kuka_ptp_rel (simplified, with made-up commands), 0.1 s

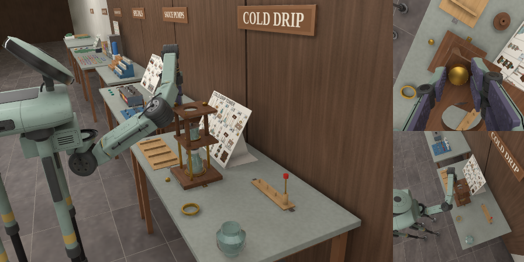R joints 26 116 -64 78 -65 115 -54, 687 175 392, 1 7 -100, 87 49 4, 33. Torso joints 600. Base. Camera 212 -1287 854, 34 86 -38, 92 -39 -7

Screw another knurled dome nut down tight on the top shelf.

PTP_REL {A1 -0.01, A2 -0.01, A3 0.04, A4 -0.01, A5 0.00, A6 0.02, A7 -12.19}
